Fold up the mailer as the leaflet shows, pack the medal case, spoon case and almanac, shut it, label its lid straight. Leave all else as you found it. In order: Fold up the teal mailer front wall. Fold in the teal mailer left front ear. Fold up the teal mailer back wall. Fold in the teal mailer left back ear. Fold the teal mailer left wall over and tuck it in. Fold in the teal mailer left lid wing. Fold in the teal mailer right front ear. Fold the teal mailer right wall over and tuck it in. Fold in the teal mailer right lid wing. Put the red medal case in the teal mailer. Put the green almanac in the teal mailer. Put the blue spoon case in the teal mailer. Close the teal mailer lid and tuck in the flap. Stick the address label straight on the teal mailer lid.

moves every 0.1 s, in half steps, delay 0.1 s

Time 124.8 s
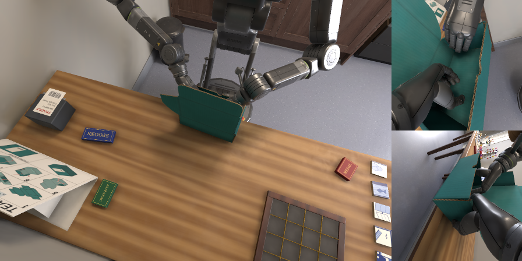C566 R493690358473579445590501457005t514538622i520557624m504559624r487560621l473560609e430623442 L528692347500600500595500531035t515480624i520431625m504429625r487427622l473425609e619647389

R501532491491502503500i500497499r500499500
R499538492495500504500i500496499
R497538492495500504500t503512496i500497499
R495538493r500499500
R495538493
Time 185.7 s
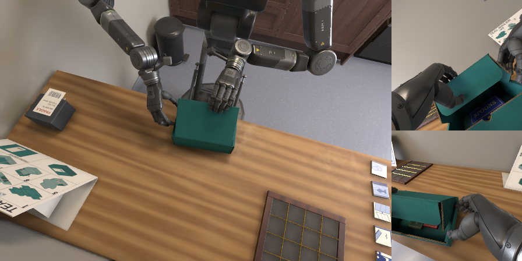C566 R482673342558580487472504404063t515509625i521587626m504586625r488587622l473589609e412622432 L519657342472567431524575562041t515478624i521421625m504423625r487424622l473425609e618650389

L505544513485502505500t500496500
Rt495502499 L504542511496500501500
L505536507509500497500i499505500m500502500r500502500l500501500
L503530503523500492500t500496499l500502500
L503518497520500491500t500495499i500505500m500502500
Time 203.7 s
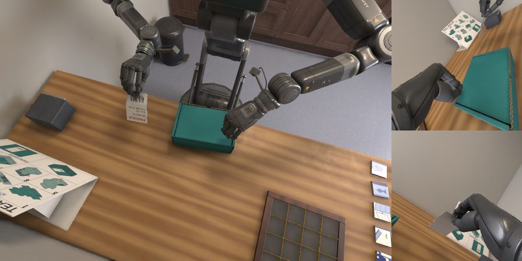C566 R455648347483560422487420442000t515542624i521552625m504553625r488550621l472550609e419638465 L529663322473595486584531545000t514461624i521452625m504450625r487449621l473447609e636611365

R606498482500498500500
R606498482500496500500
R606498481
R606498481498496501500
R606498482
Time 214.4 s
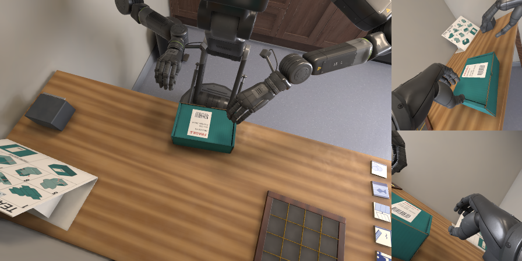C566 R480656362484559421490419442041t515519624i521575625m504575625r487575622l472577610e430647467 L538657335472595486584531545038t515480624i521427626m504427625r487426622l473424609e646607374

hold
hold
hold
hold
hold
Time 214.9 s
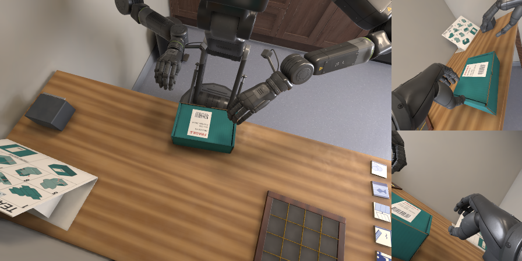C566 R480656362484559421490419442041t515519624i521575625m504575625r487575622l472577610e430647467 L539657335473595486584531545041t515481624i521425626m504425625r487425622l473422609e646607374

hold
R499500498
hold
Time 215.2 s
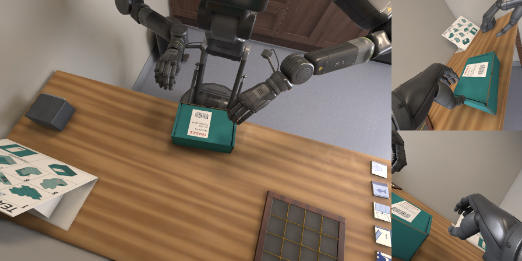C566 R480656362484559421490419442041t515519624i521575625m504575625r487575622l472577610e430647467 L539657335473595486584531545041t515481624i521425626m504425625r487425622l473422609e646607374

hold
hold
hold
hold
hold
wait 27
done
